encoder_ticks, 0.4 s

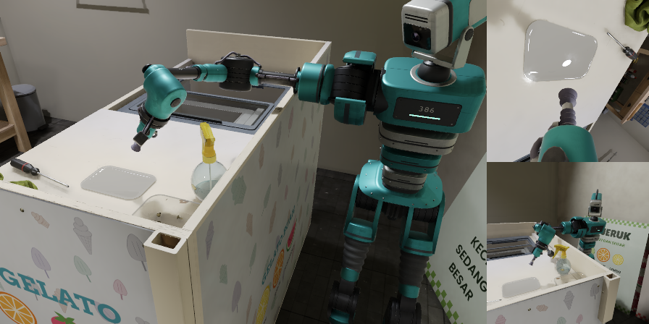R joints 138 88 -109 73 -123 90 -50, 351 -644 102, 7 -54 -84, 48 -72 50, 40. Torso joints 466. Camera 1030 -103 566, -80 -30 -52, -36 93 0
3620,3049,811,2875,647,3072,1482,40,466

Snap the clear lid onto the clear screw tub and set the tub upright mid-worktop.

3525,2986,787,2637,880,3015,1344,40,466
